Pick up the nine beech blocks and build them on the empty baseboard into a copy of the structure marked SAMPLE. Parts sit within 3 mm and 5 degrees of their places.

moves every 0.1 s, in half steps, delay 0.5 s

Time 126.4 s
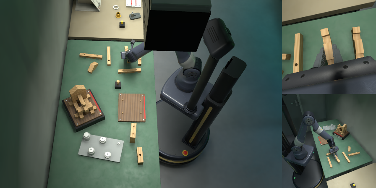C559 R506890565488575565598500517022e558776521

R487462433501476508500
R487464420502470508500
R486470412502466506500
R488476409499466504500
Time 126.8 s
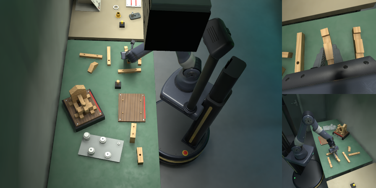C559 R505888563485575565598502521022e560775520

R490482411499466504500
R494486411501464502500
R496488409501464502500
R500492410499464503500
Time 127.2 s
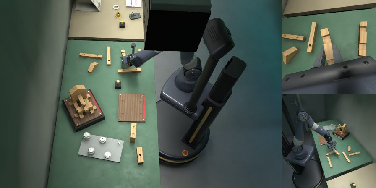C559 R502880548468572561592507540022e569770514

R503496411499466503500
R505498410501466502500
R507498410500464500500
R510502408499464498500
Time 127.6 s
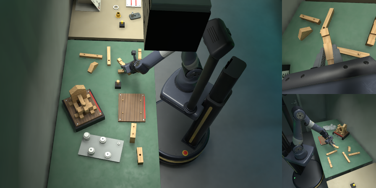C559 R500877527451571551578508563022e576767509

R514504407500466500500
R516508407500464500500
R519512408501464497500
R524516406501466497500
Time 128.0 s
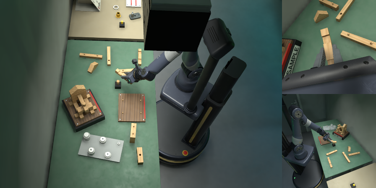C559 R501876507439570537559509581022e581766505

R526520405501466496500
R531528406503466495500
R532536410504468494500
R529538428506474494500
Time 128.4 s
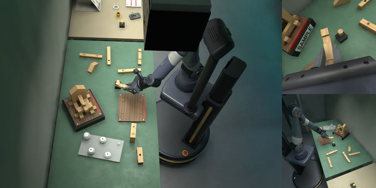C559 R504877487432570520535508593022e583766501

R523538448506482492500
R514536472503490495500
R506530487501496497500
R501514497
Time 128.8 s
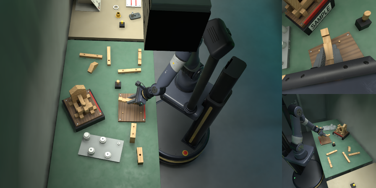C559 R510883465431572504510504599022e583768494

hold
hold
hold
hold
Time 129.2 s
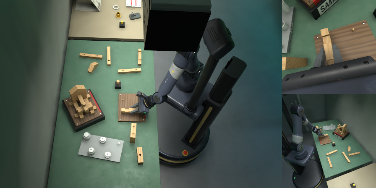C559 R514891455434575499499500600022e579772485

hold
R501500504
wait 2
R501498502
hold
R499502503
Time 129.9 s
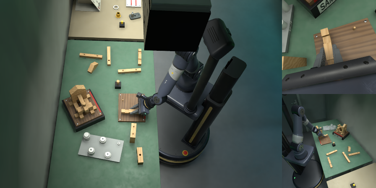C559 R514892455434575499499500600022e578773483

R497506503
R499508503
R501508502
R501506504
R501504504
R501504504
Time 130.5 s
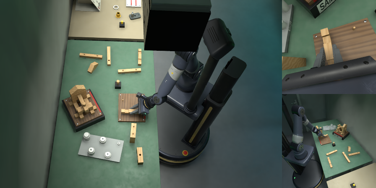C559 R514893455434575499499500600022e578773483

R501508502
R501510502
R501510502
R501506502
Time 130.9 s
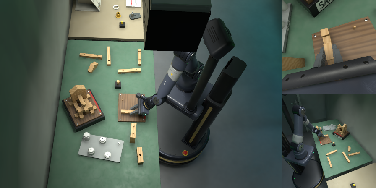C559 R514894456434575499499500600022e576774482

hold
hold
R501500502500500500517
hold
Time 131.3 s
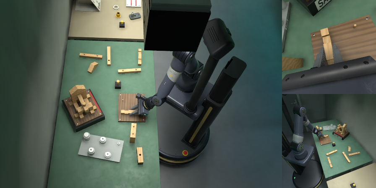C559 R514896456434575499499500600022e575775481

hold
hold
hold
hold
R501480504
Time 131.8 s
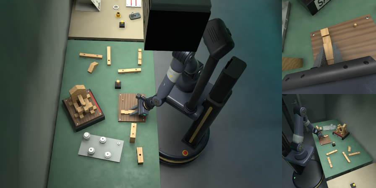C559 R514897456434575499499500600026e574775480

R499460511498504501510
R495450537495512504500
R492450566494522506500
R490456587494530506500
R492464597496534506500
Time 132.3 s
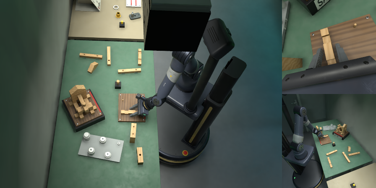C559 R514897456434575499499500600039e574775480

R495476601497534503500
R497482600499536503500
R499488595499538503500
R504492591498536501500
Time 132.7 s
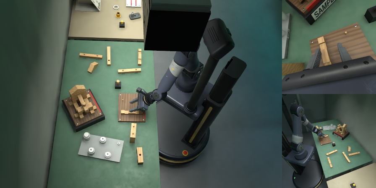C559 R513887464432573503508503600049e580770489

R507494592500536500500
R508496590500536500500
R509500585500536500500
R511500585499538498500
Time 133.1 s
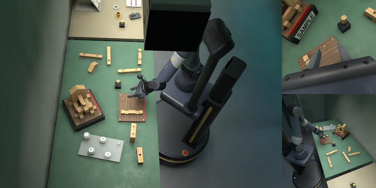C559 R511881485433572518533507594049e584766499

R514502584501538497500
R515502579502536499500
R517504579500536500500
R519506578499536498500
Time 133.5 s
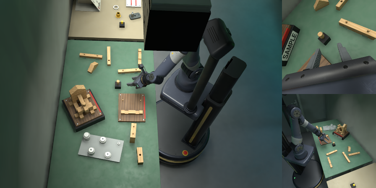C559 R512880505440572535557508582049e585765504

R521508577501536497500
R521508577501536497500
R523510577499536496500
R525512576499536496500
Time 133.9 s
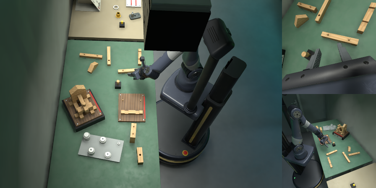C559 R514881523453573550578507563049e582766507

R528514575501536496500
R530516574501534496500
R527516565501530496500
R524516553501524496500
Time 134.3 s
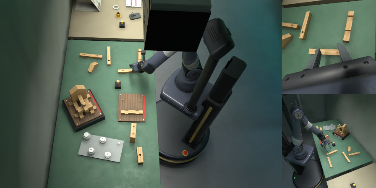C559 R519883540470574561592506539049e578767510

R517516541501516497500
R514514529499512498500
R507508515499506498500
hold
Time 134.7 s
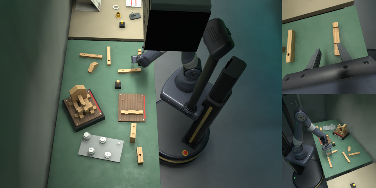C559 R524886556489575565599503513049e572769516

hold
hold
hold
R502500499
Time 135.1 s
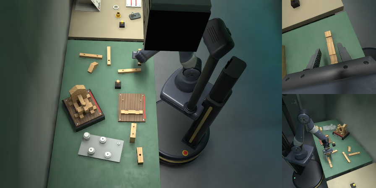C559 R528890565501575566600501499049e566771521

R504500499
hold
hold
hold
R502516506
